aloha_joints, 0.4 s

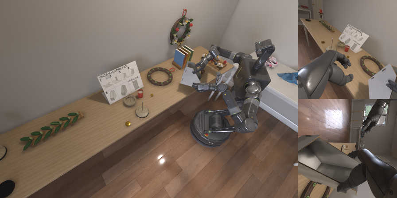R joints 83 34 -63 119 58 -68 -20, 489 -20 1079, 72 -3 -70, 4 100 0, 94, tips 14 -8 124, 24 103 125, 6 100 126, -10 42 56, -22 42 51. L joints 59 75 -35 130 64 -62 101, 470 231 1116, 37 -70 -62, -88 -47 0, 24, tips 15 -27 124, 24 -66 126, 7 -67 126, -10 -40 66, -21 -39 59. Torso joints 271. Base. Camera 670 1165 1961, 13 -61 -78, -96 -26 4
[1.032, 1.302, -0.605, 2.271, 1.114, -1.075, 1.766, 0.25, 0.015, -0.027, 0.124, 0.024, -0.066, 0.126, 0.007, -0.067, 0.126, -0.010, -0.040, 0.066, -0.021, -0.039, 0.059, 1.454, 0.598, -1.099, 2.085, 1.012, -1.188, -0.349, 0.98, 0.014, -0.008, 0.124, 0.024, 0.103, 0.125, 0.006, 0.100, 0.126, -0.010, 0.042, 0.056, -0.022, 0.042, 0.051, 0.271, 0.000, 0.000, 0.000]

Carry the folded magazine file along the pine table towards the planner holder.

[1.033, 1.302, -0.605, 2.271, 1.114, -1.076, 1.766, 0.26, 0.015, -0.027, 0.124, 0.023, -0.066, 0.126, 0.007, -0.067, 0.126, -0.010, -0.040, 0.066, -0.022, -0.039, 0.060, 1.454, 0.599, -1.099, 2.086, 1.012, -1.188, -0.349, 0.82, 0.015, 0.012, 0.127, 0.023, 0.091, 0.128, 0.006, 0.090, 0.126, -0.010, 0.042, 0.056, -0.022, 0.042, 0.051, 0.271, 0.000, 0.000, 0.000]
